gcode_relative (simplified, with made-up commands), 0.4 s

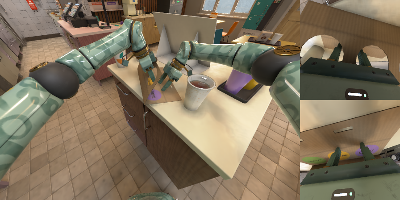R 618 -103 18, -6 50 -86, -99 -12 -1, 60. L 614 -47 80, 5 -37 -93, 99 12 1, 48. Base. Camera 164 -5 362, 70 -5 -71, -6 -100 0

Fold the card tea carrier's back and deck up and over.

T1 G91 G1 X0.2 Y-0.5 Z-0.2 A2.6 B0.5 C0.3 S60.0
T2 G91 G1 X-5.3 Y2.9 Z-23.0 A2.9 B6.0 C8.4 S51.6
